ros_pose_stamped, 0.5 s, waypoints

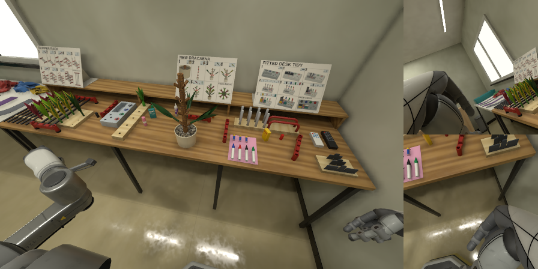R 341 -357 233, -28 67 -68, 66 -38 -65, 14, tips 15 29 134, 16 72 136, 7 47 80, -11 44 71. L 353 637 261, 34 64 -68, -15 -68 -72, 14, tips 15 -29 134, 17 -72 135, 7 -47 80, -11 -44 71. Base. Camera 133 18 714, 71 16 -69, 22 -98 0
right_pose: {position: {x: 0.3413, y: -0.3572, z: 0.2327}, orientation: {x: -0.832, y: -0.387, z: -0.016, w: 0.397}}
right_gripper: {position: 0.0139}
right_thumb: {thumb_x: 0.0151, thumb_y: 0.0294, thumb_z: 0.1339}
right_index: {index_x: 0.0165, index_y: 0.0721, index_z: 0.1355}
right_middle: {middle_x: 0.0067, middle_y: 0.0469, middle_z: 0.0802}
right_ring: {ring_x: -0.0107, ring_y: 0.0438, ring_z: 0.0712}
left_pose: {position: {x: 0.3535, y: 0.6365, z: 0.2611}, orientation: {x: -0.907, y: 0.138, z: -0.131, w: 0.376}}
left_gripper: {position: 0.0144}
left_thumb: {thumb_x: 0.0150, thumb_y: -0.0288, thumb_z: 0.1338}
left_index: {index_x: 0.0167, index_y: -0.0722, index_z: 0.1352}
left_middle: {middle_x: 0.0067, middle_y: -0.0465, middle_z: 0.0801}
left_ring: {ring_x: -0.0106, ring_y: -0.0437, ring_z: 0.0709}
base: {forward: 0.0000, left: 0.0000, turn_left: 0.000}

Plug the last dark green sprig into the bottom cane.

right_pose: {position: {x: 0.3508, y: -0.3490, z: 0.2237}, orientation: {x: -0.832, y: -0.405, z: -0.032, w: 0.378}}
right_gripper: {position: 0.0142}
right_thumb: {thumb_x: 0.0155, thumb_y: 0.0293, thumb_z: 0.1340}
right_index: {index_x: 0.0170, index_y: 0.0725, index_z: 0.1355}
right_middle: {middle_x: 0.0066, middle_y: 0.0470, middle_z: 0.0804}
right_ring: {ring_x: -0.0107, ring_y: 0.0437, ring_z: 0.0713}
left_pose: {position: {x: 0.3529, y: 0.6365, z: 0.2613}, orientation: {x: -0.907, y: 0.138, z: -0.131, w: 0.376}}
left_gripper: {position: 0.0135}
left_thumb: {thumb_x: 0.0152, thumb_y: -0.0287, thumb_z: 0.1338}
left_index: {index_x: 0.0170, index_y: -0.0720, index_z: 0.1353}
left_middle: {middle_x: 0.0066, middle_y: -0.0467, middle_z: 0.0803}
left_ring: {ring_x: -0.0106, ring_y: -0.0430, ring_z: 0.0705}
base: {forward: -0.0006, left: -0.0006, turn_left: 0.000}
